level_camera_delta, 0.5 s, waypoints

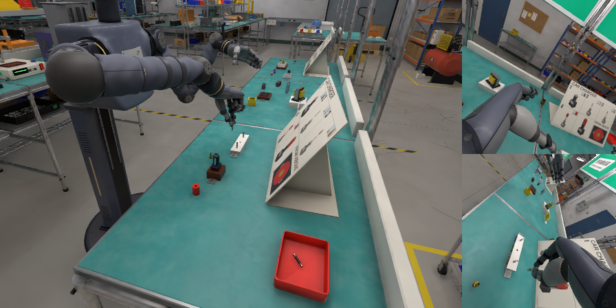R 15 349 794, 29 96 -7, 51 -9 85, 0, tips 15 37 124, 16 53 126, 7 44 64, -10 41 58, -22 41 53. L 77 238 1181, 21 39 -90, -98 2 -21, 96, tips 15 12 123, 21 -106 124, 4 -106 125, -13 -107 122, -28 -104 102. Base. Camera 1284, 1 51 86, 100 -3 0

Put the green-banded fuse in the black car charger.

R456502395500503501500t501509497i501491497m500500500r500501499l500500500 L500500500 B500500500
